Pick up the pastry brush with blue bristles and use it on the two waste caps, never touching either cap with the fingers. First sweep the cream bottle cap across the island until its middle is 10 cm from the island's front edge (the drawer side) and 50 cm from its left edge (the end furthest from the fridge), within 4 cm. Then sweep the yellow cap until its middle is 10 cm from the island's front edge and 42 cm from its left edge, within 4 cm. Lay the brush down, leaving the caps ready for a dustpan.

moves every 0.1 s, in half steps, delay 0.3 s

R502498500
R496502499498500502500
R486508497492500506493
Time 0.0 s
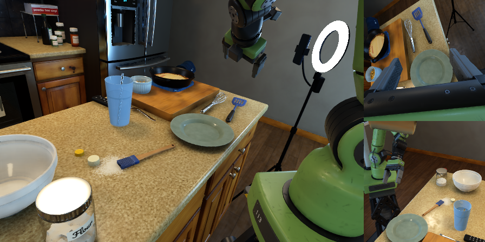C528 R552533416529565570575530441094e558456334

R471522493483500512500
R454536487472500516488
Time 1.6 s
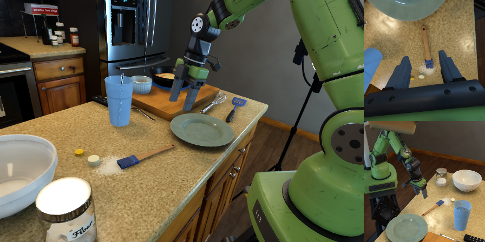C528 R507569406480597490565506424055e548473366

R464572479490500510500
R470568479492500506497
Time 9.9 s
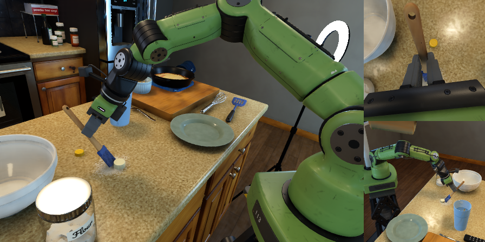C528 R449583378450587504508500600015e532498378

R569504493500500490500e532484512
R567504495498500489500
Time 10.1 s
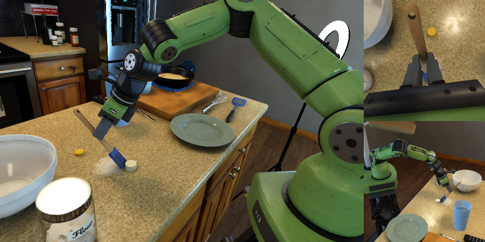C528 R458584378455589503507500600015e538494380

R561504495498500491500
R550504495499500494500
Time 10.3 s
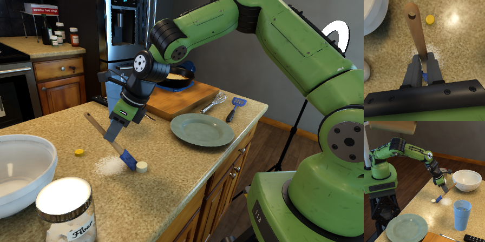C528 R466585377458591503507500600015e541492381

R538500496499500496500
R523498497499500496500
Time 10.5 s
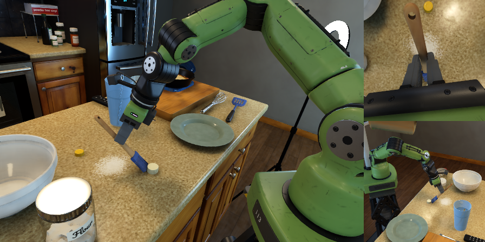C528 R471585377460592503507500600015e543491382

R511498498
hold
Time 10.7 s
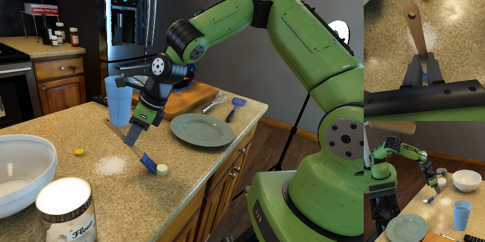C528 R478586376463593503507500600015e547489382

hold
hold
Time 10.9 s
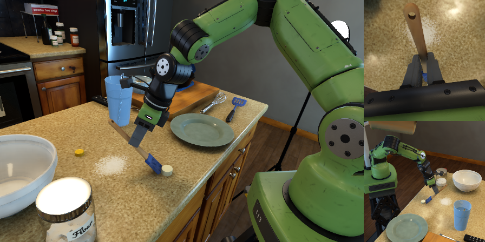C528 R480586376464593502507500600015e547489382

R496490499
R485482501
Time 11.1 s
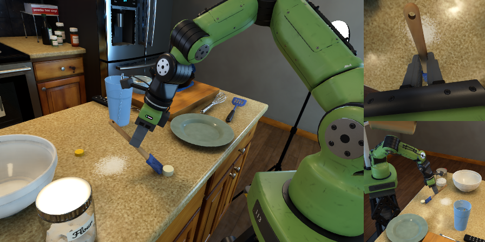C528 R480586376464593502507500600015e547489382

R466470505502502502500
R449464509501506504500
R430468519503510507500
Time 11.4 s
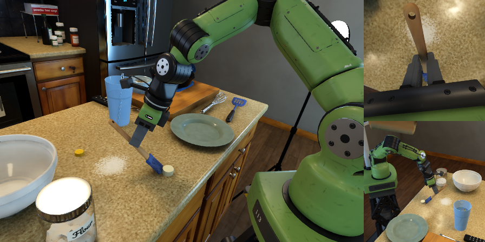C528 R479586376464593502507500600015e547489382

R416474528506516510500
R406480532505520513500
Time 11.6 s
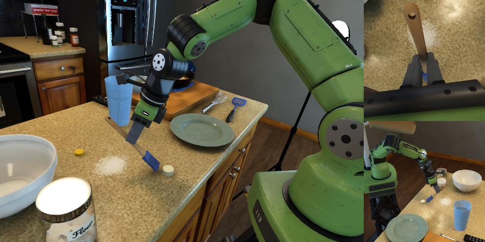C528 R476583377464593503508500600015e545488380

R408482534505520513500
R408484536507520516500
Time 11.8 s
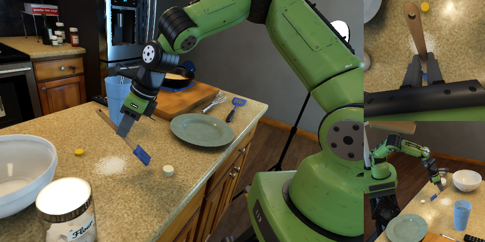C528 R466579380461592506513499599015e538490377

R408486536507520516500
R406486536505520515500
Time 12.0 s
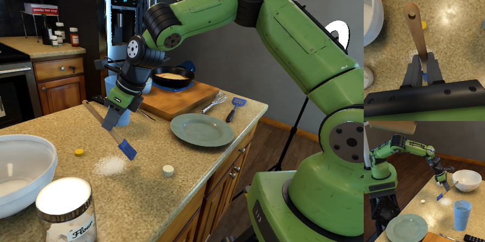C528 R458577382459591509519499598015e535491376

R406488534504520517500
R412492533504520517500
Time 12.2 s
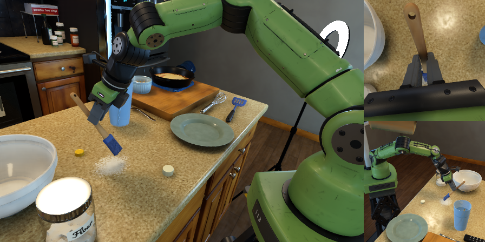C528 R447576386455588514526498597015e529495374

R423496530505518515500
R444508522506512512500
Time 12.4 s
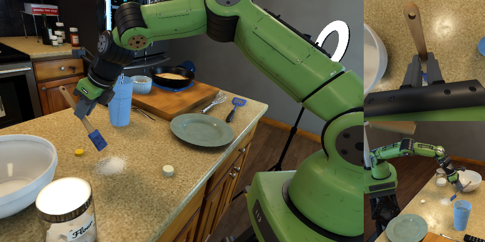C528 R434575391451585519535499594015e518503368

R464522514505508507500
R484524509
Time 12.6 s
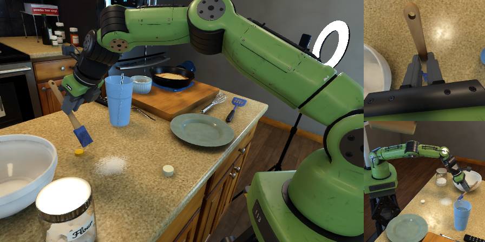C528 R425574394448582524541500591015e512511362

R498520502
R507512497
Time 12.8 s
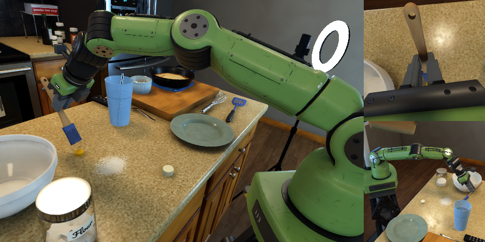C528 R419576396446580527545500590015e507517358

R515504495498500500500
R525498487498500498500
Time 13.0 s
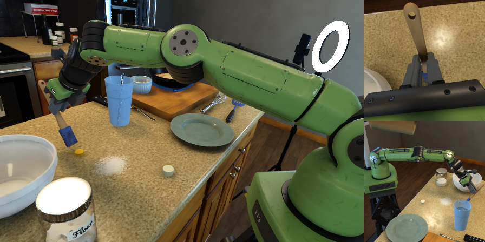C528 R417579397446579528546500589015e506520357

R537498482497500495500
R547500476497500495500
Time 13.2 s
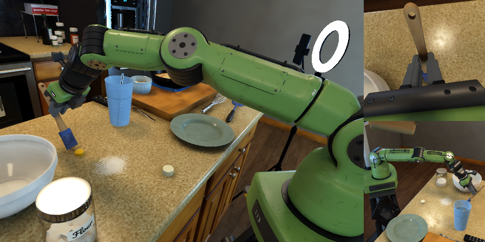C528 R418580397445579528546500589015e507520358

R554502471495500493500
R556504470496500491500
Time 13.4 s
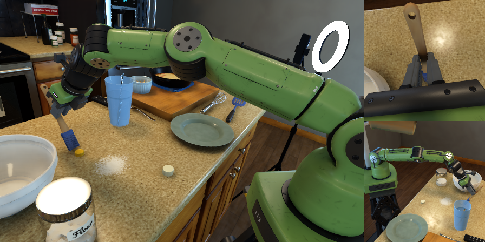C528 R420580396446579528546500589015e509517360

R556504472496500491500
R556504470495500493500
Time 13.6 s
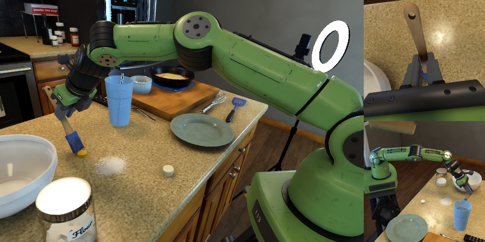C528 R426581392448581527546500589015e514510366

R558504470495500493500
R558506470494500490500
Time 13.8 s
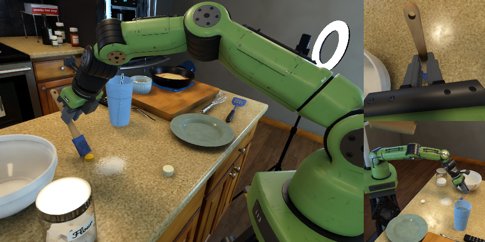C528 R432581389451583526546500589015e518506368

R556506472494500490500e523484516
R556504472495500493500e523486516
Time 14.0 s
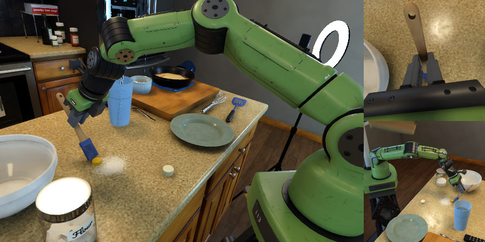C528 R436582387452584525546500589015e519504369

R556502472497500493500
R556502470496498491500
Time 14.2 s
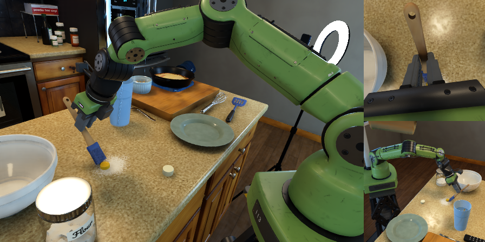C528 R444583383456587523546500589015e524501372

R556502470496498491500
R556504472495500493500
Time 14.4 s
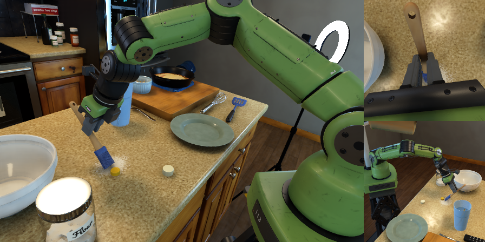C528 R449583381457588522546500589015e525500373

R556504472495500493500
R549502476495500493500
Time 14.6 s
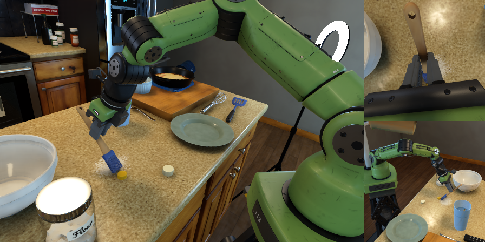C528 R455584378460589521545500589015e528497374

R540502478
R528500486499500496500
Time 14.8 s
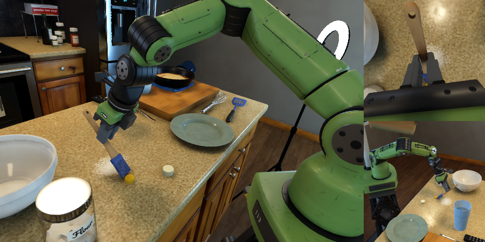C528 R461585375462591519545500589015e530495375

R516498491498500498500
R509498496
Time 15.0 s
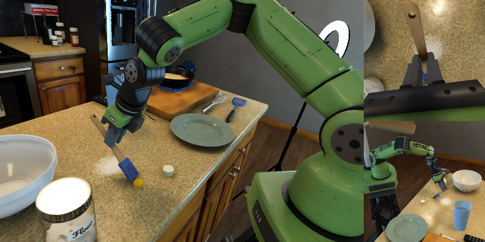C528 R466585372465592518545500589015e532493375

hold
R502498498
